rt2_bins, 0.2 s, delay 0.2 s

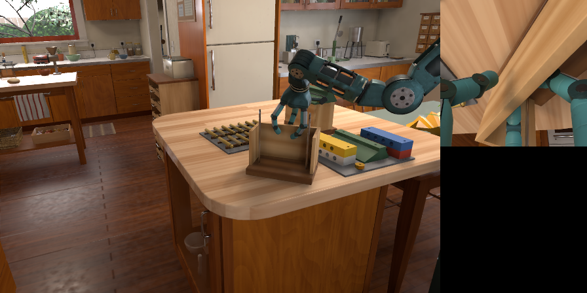R 382 -409 1034, 15 -15 -98, 72 70 0, 40, tips 0 -28 153, 25 14 153, -25 14 152. Base. Camera 942 437 1377, -33 -87 -37, -93 37 -3

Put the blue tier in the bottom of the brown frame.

0 127 128 138 128 128 128 185 128 128 128 128 128 128 128 128 128 128 128 128
